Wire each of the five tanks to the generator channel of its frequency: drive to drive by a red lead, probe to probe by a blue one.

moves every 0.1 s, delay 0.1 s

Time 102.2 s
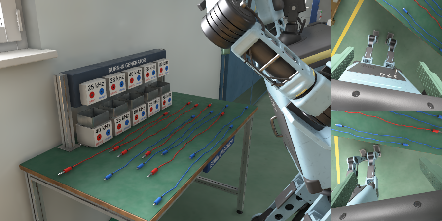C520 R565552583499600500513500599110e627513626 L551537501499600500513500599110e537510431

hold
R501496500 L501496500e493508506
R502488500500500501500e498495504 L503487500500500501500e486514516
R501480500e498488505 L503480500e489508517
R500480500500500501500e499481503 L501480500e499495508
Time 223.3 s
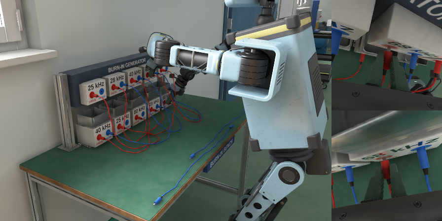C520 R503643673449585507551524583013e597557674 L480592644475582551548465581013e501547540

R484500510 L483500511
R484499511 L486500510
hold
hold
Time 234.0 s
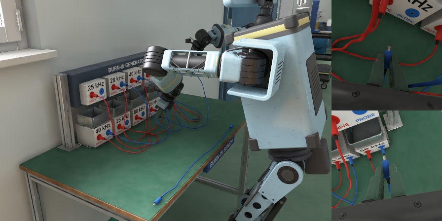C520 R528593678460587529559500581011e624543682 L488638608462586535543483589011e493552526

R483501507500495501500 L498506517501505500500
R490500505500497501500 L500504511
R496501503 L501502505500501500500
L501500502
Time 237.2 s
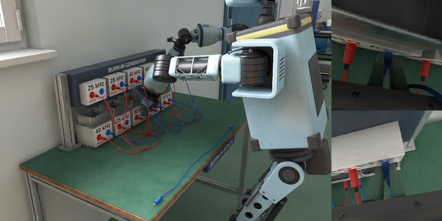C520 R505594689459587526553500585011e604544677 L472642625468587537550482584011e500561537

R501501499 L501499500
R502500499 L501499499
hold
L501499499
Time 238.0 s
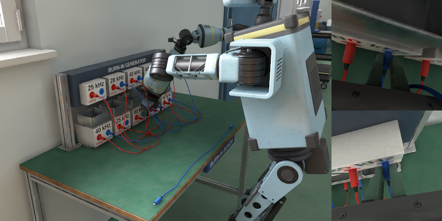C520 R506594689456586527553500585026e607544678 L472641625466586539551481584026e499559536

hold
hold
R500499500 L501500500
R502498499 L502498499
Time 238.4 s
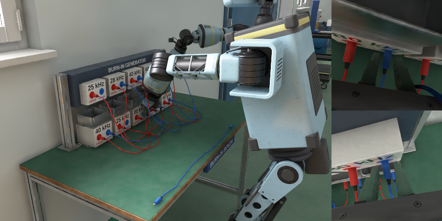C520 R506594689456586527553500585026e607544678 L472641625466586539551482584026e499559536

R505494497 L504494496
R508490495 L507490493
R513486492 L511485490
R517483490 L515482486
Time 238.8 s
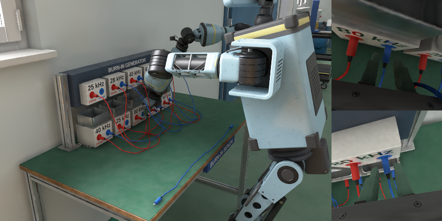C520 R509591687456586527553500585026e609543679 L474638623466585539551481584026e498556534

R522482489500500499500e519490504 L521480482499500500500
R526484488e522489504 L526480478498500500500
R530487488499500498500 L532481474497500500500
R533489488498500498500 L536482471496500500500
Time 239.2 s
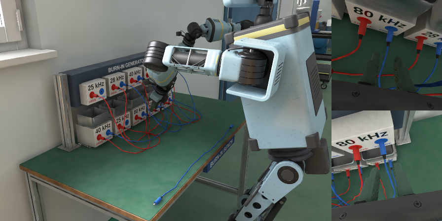C520 R519584682457586527553500585026e617539681 L485630614466586538551483584026e494548528

R535492487498501498500 L537483468496499500500e498477489
R534494486499502498508 L535485466496498500508e499478490
R530499484499505498500 L527489462496496500500
R525506482499509499500 L517494458495492499500
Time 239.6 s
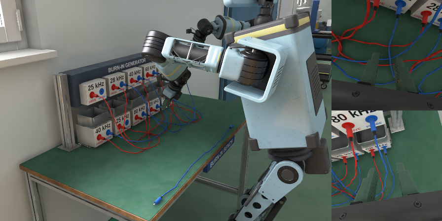C520 R535580675460588526556500583034e630538682 L501622598464588532548488587034e492536521

R520512480500513499500 L505498454495488499500
R516517479500516499500 L497500451495485499500
R514519478500518500500 L492502449495483498500
R513520478501519500500 L491503449495483498500e494496472
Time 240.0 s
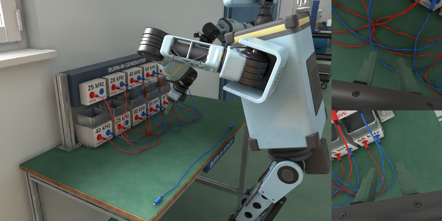C520 R542586668467588533571500571034e630538682 L502622580461590520532493594034e490535514

R513520477501519500500 L491504448495483499500e496496474
R514520477500519500500 L491504448495482499500
R514520477500519500500 L491503449495482499500
R514520477500519499500e474502495 L492502449495483499500e495511460
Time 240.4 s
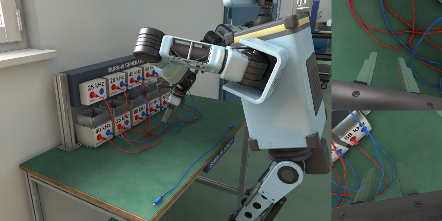C520 R548595658477588542588500548034e622540682 L499623558460592504506498600034e488534501

R514520477500519499500 L493503448495483499500e497516457
R514520476500519500500 L492503448495483499500e500520455
R514521476501519500500 L492503449495483499500
R515521476501519500500e471506491 L493503449495482499500e506514454
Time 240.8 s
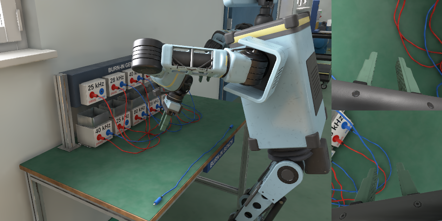C520 R555605646492588548598499518034e607544678 L495625533464592486478506597034e488541478

R514520476500519500500e471497488 L493502449495483499500e510515452
R515520476500519500500e470492486 L493503448496483499500e514514452
R517520475500519500500e470492484 L495505448497484500500e518516451
R519520474500519500500e472500484 L497506447497484502500
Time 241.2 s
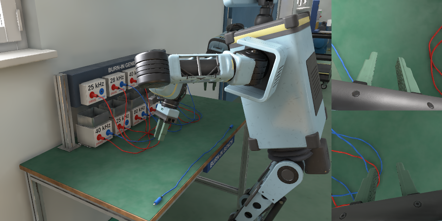C520 R561614635506587548600499490034e594542672 L493626510471591472454512588034e494547456

R520520473500519500500e476511486 L498506446498485503500
R522522473500519500500 L500508447500486504500e535514449
R523522472500519500500 L501509446500486504500e541516449
R524521471500519500500 L501509445500486505500
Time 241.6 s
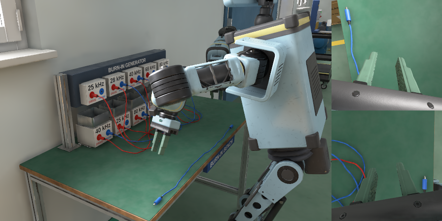C520 R571623624519587545593499463034e585549667 L493630487473590465435510576034e509553435

R523521471500519500500 L501509446500487505500
R522522472501519500500 L501509447500487505500
R521523475501518500500 L501512451500487504500
R518524478500516500500 L501515459500489504500
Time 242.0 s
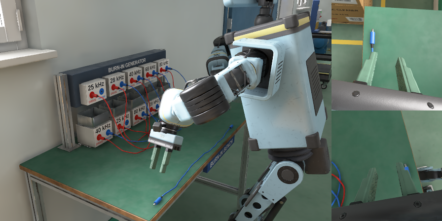C520 R579631613530587540581499441034e580558663 L494633467474588461422505563034e525555422

R512524484499513500500 L501517470500491504500e516497491
R508522489500510500500 L501517481500493504500e503496497
R504517495500506500500 L500514491500496503500e496498501
R501512498500503500500 L500511498e494501502
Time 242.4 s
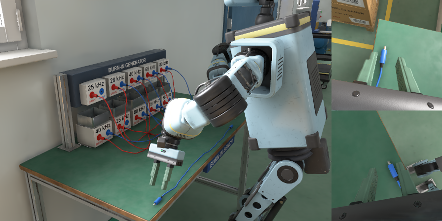C520 R585641607537586535569500428034e579568659 L494641455474587458415501553034e533554417

R500505500 L500505501e495501501
hold
L500500500
hold
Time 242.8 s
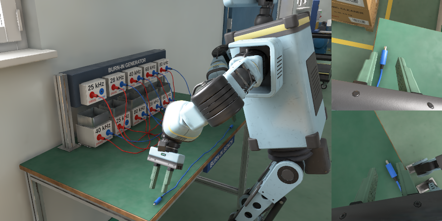C520 R585643606537586534568500427034e579570659 L494643455474587458415500552034e532554418

R500501500500500500487 L500501500500500500487
R500502500499497500500 L500502500
R501504499499493500500 L500504499
R501507499500488500500 L500507497
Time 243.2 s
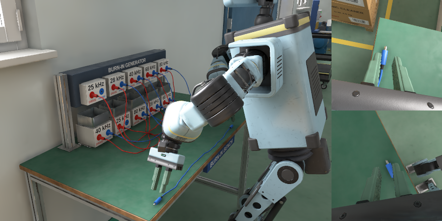C520 R585644606536587534570499429021e579570659 L494643455474587458415500552021e531554418

R501510498500485500500 L499509496
R501511498500486500500 L499510497
R501511498500488500500 L500510499
R501511499500493501500 L500511499
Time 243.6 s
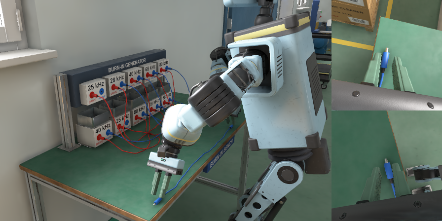C520 R585648606529587541583499444021e576572655 L494647454474587458415500552021e530554419

R500511500 L500511499
R500509500500500500500 L500509500
R500507500 L500507500
L500504500
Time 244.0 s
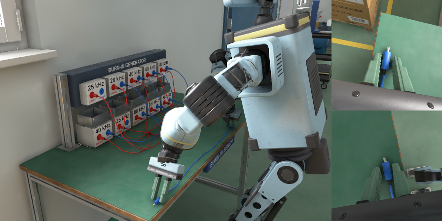C520 R585653606526587542585500448021e576575653 L494652453474587457415500552021e527555421

hold
hold
R500501500500500500479 L500502500500500500479
hold
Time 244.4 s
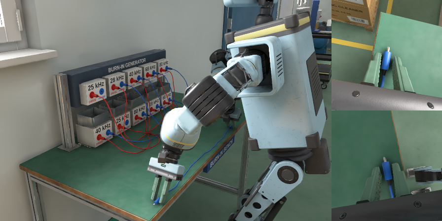C520 R585653606526587543585500448019e576575653 L494652453474586457415500552021e526555421

L501502500500500499500
hold
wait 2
R498498500499499500500e497495500 L500499501
R496493501 L499494502501502499500
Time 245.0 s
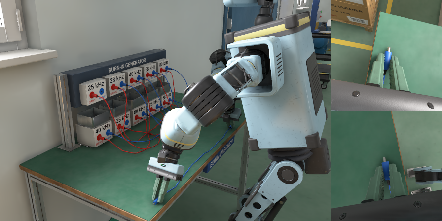C520 R585653605526587543585500448011e575575653 L494652454473586457415500552011e526555421

R493485502500497501500 L495487505501503500500
R490479503500496502500 L493480508500504501500
R484476501500494502500 L490476514500506500500
R476476499500491503500 L488473519501509500500
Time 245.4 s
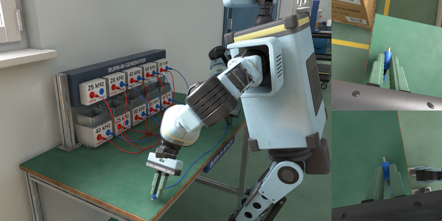C520 R582646606522587543588501452011e573568654 L492645456471587459418499557011e529554419

R468479494499488504500 L486472525501512500500
R461484490499486504500 L484472531501514500500
R454488487499485505500 L482473537502515500500
R450490484498484506500 L482473540502516501500
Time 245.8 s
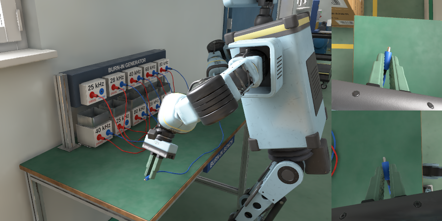C520 R567637603509589545595506469011e568560649 L485633468465587467430498571011e527554421

R449491483498483507500 L482473541502518501500
R449492483498482507500 L482473541502518500500
R448492482498482506500 L482472542502517500500
R448491482498483506500 L482473542502517501500
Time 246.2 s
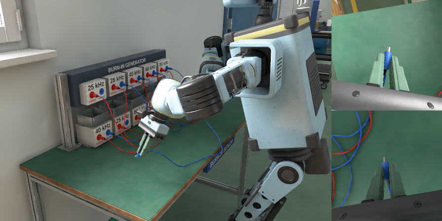C520 R545633596489590542599514494011e563555642 L477621486457588480450496587011e519553426

R449491482498483507500e492487485 L482473541502518501500
R449491482498482507500 L482473541502518500500
R449491482498482507500 L483473541502517500500
R450492483498483506500 L483474542502517501500
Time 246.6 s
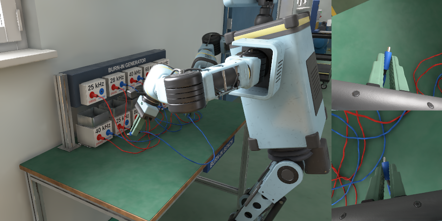C520 R525630589473589536596522516011e560551637 L470610501453588492472493596011e512552431

R452495487498483506500 L483475542502517501500
R455499492498482507500 L485479542502518500500
R460506501498482507500 L486483542502518500500
R464511508498483506500 L487486543502517501500e483492525
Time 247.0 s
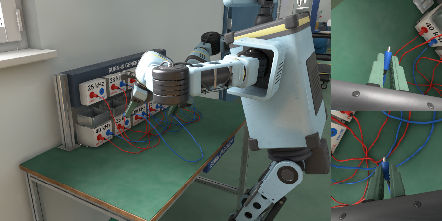C520 R502627583455586523584533542011e559551634 L462599521453588509501490600011e502549443

R467516513498483506500 L488490543502517501500e484492525
R469518516498483506500 L488491543502517501500
R469518517498483507500 L488492542502517500500
R470518516498483506500 L488492541502517500500
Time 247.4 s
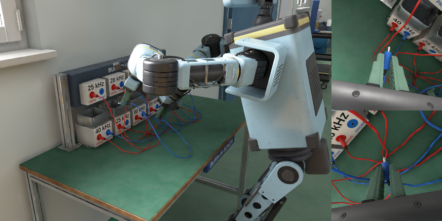C520 R489633587445583511570540559011e560554638 L457595538455587521523489597011e497546451

R471517511498485505500e502511502 L486494537502515500500
R472515504498487505500e498511493 L484496533502513501500
R474512496498490504500 L483499525501510501500
R479509493499494502500 L484501518501506500500
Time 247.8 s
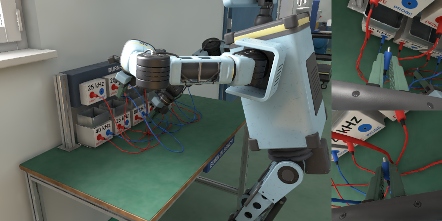C520 R476640592437578495551546572011e561559638 L451592554461586533545487588011e492546462

R486507492500497501500 L488503511501503500500
R491503494500498501500 L492501506501502501500
R496501497 L496500502
hold
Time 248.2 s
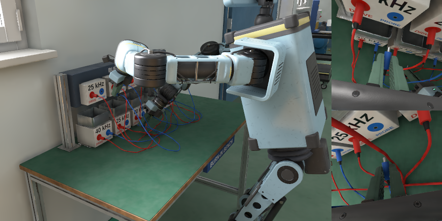C520 R469643589436576490545548575011e559563633 L445592560463586536551486585011e490546467

hold
R496501502 L497500502
R491501504 L492500505
R486501507 L488500508
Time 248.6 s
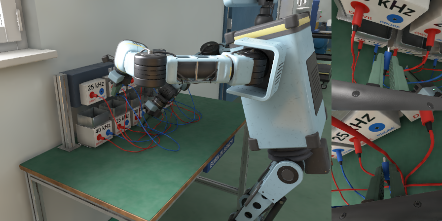C520 R468643589436576490545548575011e559563632 L445592560463585536551486585011e490546468

R482500509 L485500509
R482500509 L485500510
R483500508 L486500509
R486500508 L488500507
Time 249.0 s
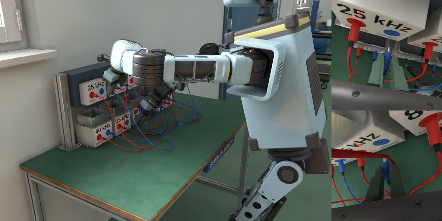C520 R461643592436576490545548575011e557564628 L439592564463586536551486585011e488546473

R489500506 L490499506
R491500506 L491499506
R491500505 L492500506
R491499505 L491500505
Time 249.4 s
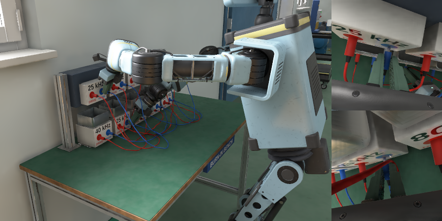C520 R456643595436576490545548575011e557567624 L434592566463586536551486585011e487547478

R487500507 L488500507
R484500509 L487500509
R481500511 L485501510501500501500
R483499510 L486501510
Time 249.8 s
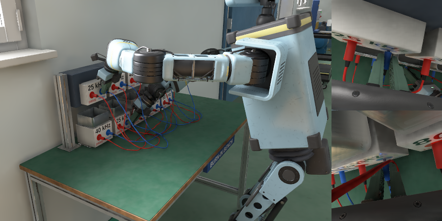C520 R455643596438578489546547575011e557570621 L432592567464587535550486585011e487547481

R483498510 L485500510
R483498510
hold
hold
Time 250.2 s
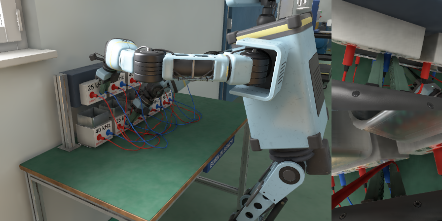C520 R454643596439579489546547575012e557572618 L431592568465587534551487585012e487547484

R485498509
hold
hold
R489497507 L492500506
R494498504 L496500503
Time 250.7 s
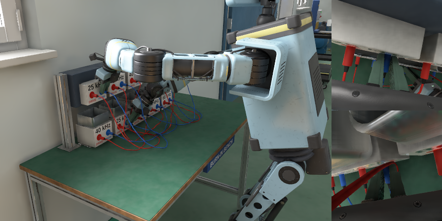C520 R454643596439578489547547575011e556572619 L431592568465587534551487585011e487547483

R497498502 L499500501
R500498501 L501500500
R501498500 L501500500
R500498501500500501515
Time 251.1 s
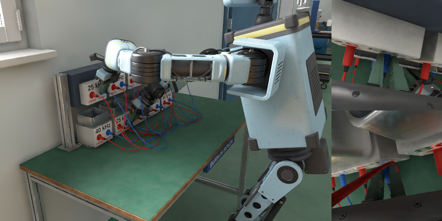C520 R454643596437577490546548575011e557569622 L431592568464586536551486585011e487547481

hold
hold
R500500500 L502499500
hold
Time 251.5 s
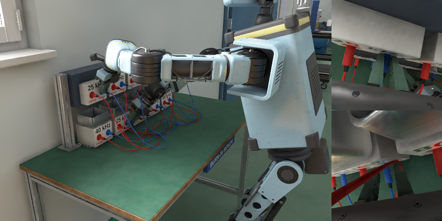C520 R454643597436576489545548575026e557569622 L431592568463586536551486585011e487547481

hold
R501499499
R504500497
R508502495
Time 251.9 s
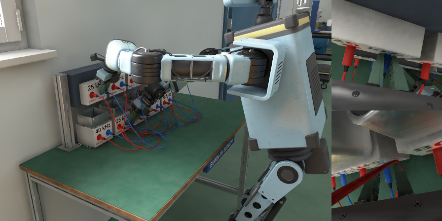C520 R454643596436576489545548575026e557569622 L431592568463586536551486585011e487547480

R512503493
R513503491e501496509
R512502491e502498507 Le500496499
R510502492e501499505
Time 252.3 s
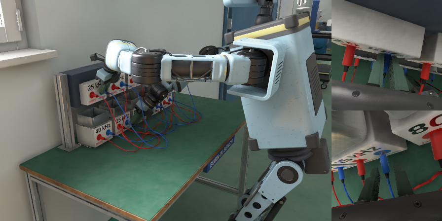C520 R458644593436576490545548575026e557567625 L431592568463586536551486585011e487547480

R506500496
hold
hold
R500500500
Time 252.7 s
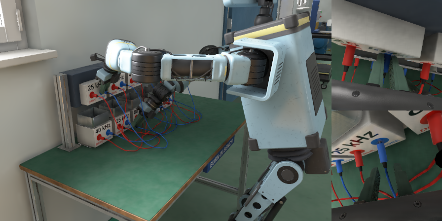C520 R461645591436576489545548575026e558566627 L431592568463586536551486585011e487546480

R500500500500500500490
R499499500
R498499501
hold
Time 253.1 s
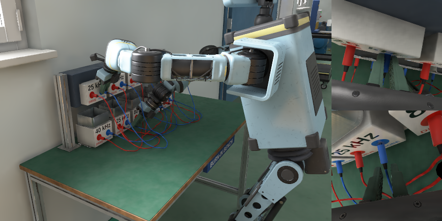C520 R461645592436576489545548575016e557567626 L431592568463586536551486585011e487546480

hold
hold
R500499500501500500484
hold
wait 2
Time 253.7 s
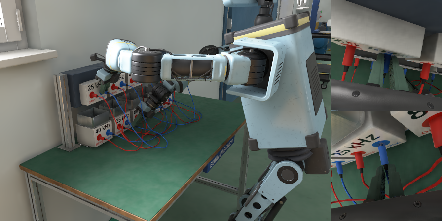C520 R460645591436576490545548575007e557567626 L431592568463586536551486585011e487546480

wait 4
R500499502
R498498503
R495498505
R491498508500501501500
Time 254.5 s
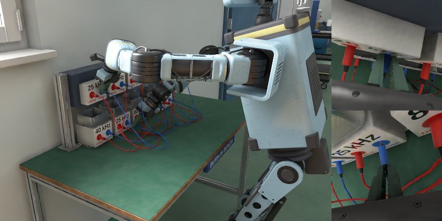C520 R460645591437577489545548575006e557567626 L431592568463586536551486585011e487546481

R489498510
R487497511
R487497512
hold
